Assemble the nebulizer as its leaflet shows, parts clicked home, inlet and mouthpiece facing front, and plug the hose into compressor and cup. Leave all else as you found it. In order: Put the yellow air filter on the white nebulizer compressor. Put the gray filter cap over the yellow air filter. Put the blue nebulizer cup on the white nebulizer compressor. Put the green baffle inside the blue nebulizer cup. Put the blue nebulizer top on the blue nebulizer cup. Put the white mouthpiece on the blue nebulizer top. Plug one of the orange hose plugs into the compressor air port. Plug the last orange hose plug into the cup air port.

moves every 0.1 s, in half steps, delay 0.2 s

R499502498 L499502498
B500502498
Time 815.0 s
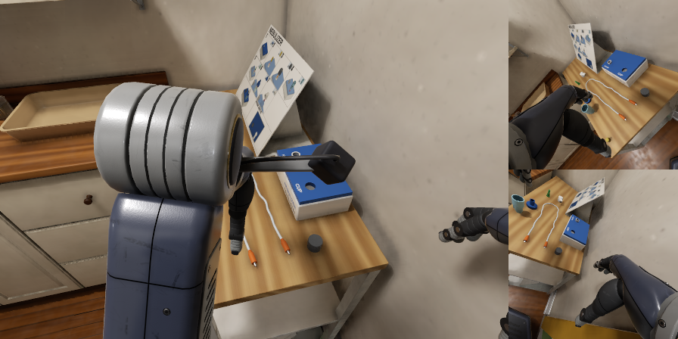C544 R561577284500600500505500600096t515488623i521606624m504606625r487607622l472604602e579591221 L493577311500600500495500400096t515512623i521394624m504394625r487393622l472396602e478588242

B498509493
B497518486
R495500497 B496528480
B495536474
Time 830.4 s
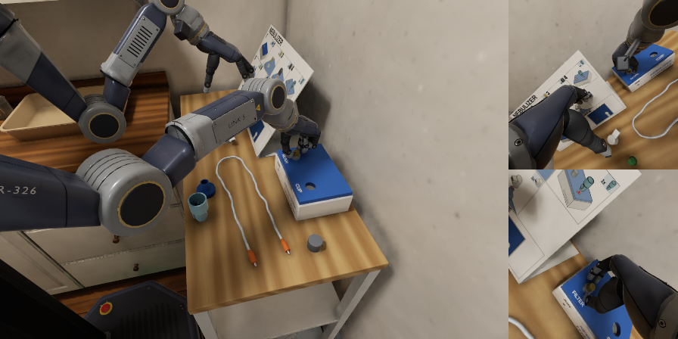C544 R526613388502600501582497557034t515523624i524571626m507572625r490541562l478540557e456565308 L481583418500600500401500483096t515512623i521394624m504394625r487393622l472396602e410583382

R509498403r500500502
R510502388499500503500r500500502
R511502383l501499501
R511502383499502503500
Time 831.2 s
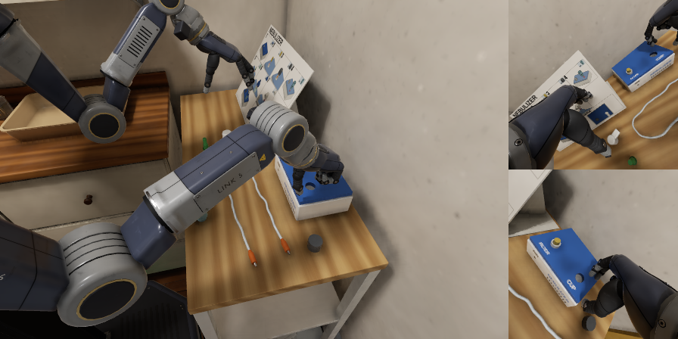C544 R530610347501600501583499556048t515515624i524578626m507578625r490541566l479539560e448582285 L481583418500600500401500483096t515512623i521394624m504394625r487393622l472396602e410583382

R504568453498500501500
R501558470
R501538483
hold
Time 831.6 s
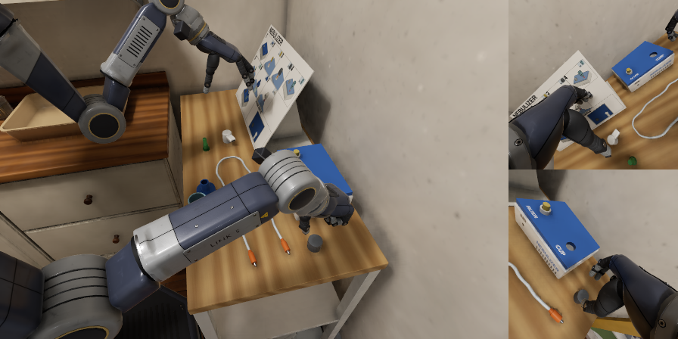C544 R532622333500600500582500557048t515515624i524578626m507578625r490541566l479539560e444585280 L481583417500600500401500483096t515512623i521394624m504394625r487393622l472396602e410583382

R499504498
hold
hold
R497500499
R497502499t500502500i500498500m500498500
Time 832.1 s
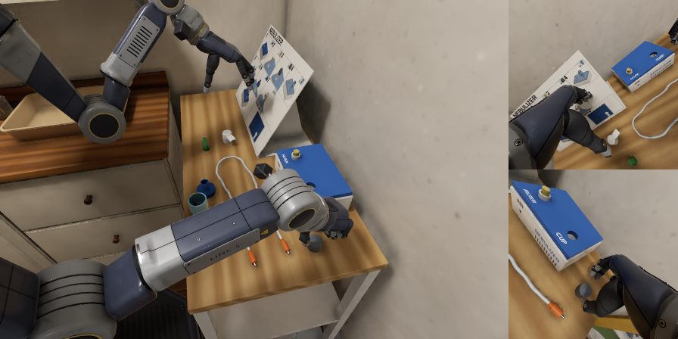C544 R532625331500600500582500557048t515515624i524578626m507578625r490541566l479539560e443585280 L481583417500600500401500483096t515512623i521394624m504394625r487393622l472396602e410583382

R497516499t500505500i500497500l500500499
R498530501t500502500i500498500l500500499
R496536501l500501500
R498532501l500500501
R497520499
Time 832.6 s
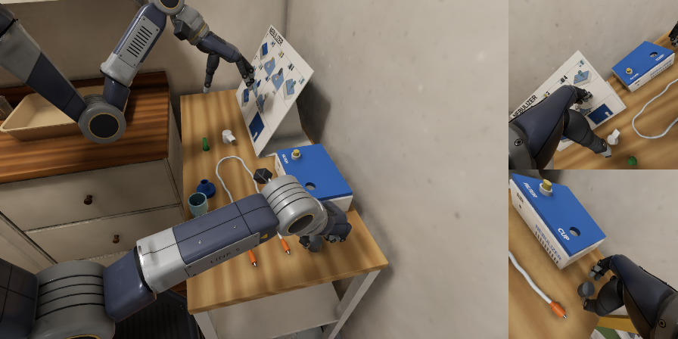C544 R532630331500600500583500556043t515518624i524576626m507576625r490541566l479539559e443585279 L481583417500600500401500483096t515512623i521394624m504394625r487393622l472396602e410583382

hold
hold
Rt500503500i500495499m500497500
Rt500505500i500494499m500495500
Ri500494500
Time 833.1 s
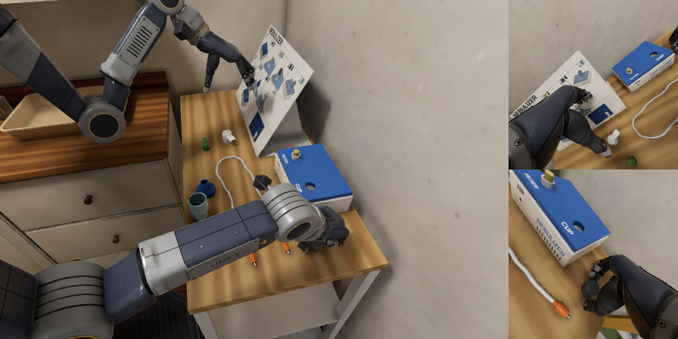C544 R532633331500600500582500557043t515518624i524576626m507576625r490541566l479539560e442585279 L481583417500600500401500483096t515512623i521394624m504394625r487393622l472396602e410583382

Rt500504500i500496500m500495500
Rt500504500i500496500m500495500
Ri500495500m500495500
Rt500504500m500495500
